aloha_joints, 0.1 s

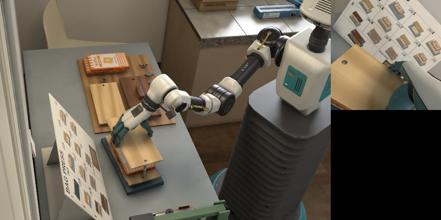R joints 68 -6 63 -14 -90 16, 713 -200 125, -3 1 -100, 96 -27 -3, 96, tips 15 -16 121, 21 112 120, 4 111 122, -13 111 119, -27 103 103. Torso joints 242. Base. Camera 1440 605 1251, -55 -51 -67, -75 65 12
[1.186, -0.111, 1.100, -0.250, -1.565, 0.276, 1.00, 0.015, -0.016, 0.121, 0.021, 0.112, 0.120, 0.004, 0.111, 0.122, -0.013, 0.111, 0.119, -0.027, 0.103, 0.103, 0.242, 0.000, 0.000, 0.000]

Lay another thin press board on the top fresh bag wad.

[1.161, -0.113, 1.104, -0.252, -1.543, 0.280, 1.00, 0.015, -0.011, 0.122, 0.021, 0.106, 0.123, 0.004, 0.110, 0.122, -0.013, 0.108, 0.120, -0.028, 0.105, 0.101, 0.242, 0.000, 0.000, 0.000]
